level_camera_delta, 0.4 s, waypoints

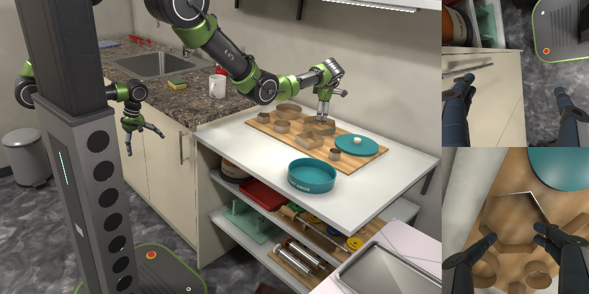R 422 593 1288, 2 100 7, -21 8 -97, 60, tips 0 -39 145, 12 38 146, -12 38 146. L -298 700 1225, 31 94 17, -82 35 -45, 126, tips 0 75 145, 12 -74 147, -12 -74 147. Base. Camera 1526, 1 50 86, 100 -2 0

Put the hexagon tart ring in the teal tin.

R506536514500500500499t500500499i500500500m500500500 L500500500500500500500 B500500500
